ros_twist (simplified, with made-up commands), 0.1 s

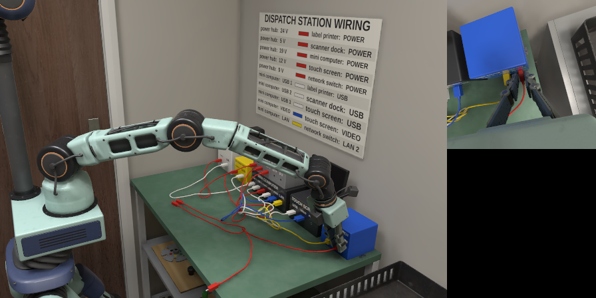R 705 -385 58, 41 4 -91, 1 -100 -4, 17. Base. Camera -78 -1112 730, 45 82 -35, 88 -48 1

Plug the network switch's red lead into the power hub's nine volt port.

twist: {linear: {x: -0.076, y: 0.007, z: 0.100}, angular: {x: 0.01, y: 0.01, z: -0.17}}
gripper: {position: 0.021}
cmd_vel: {linear: {x: 0.000, y: 0.000}, angular: {z: 0.00}}
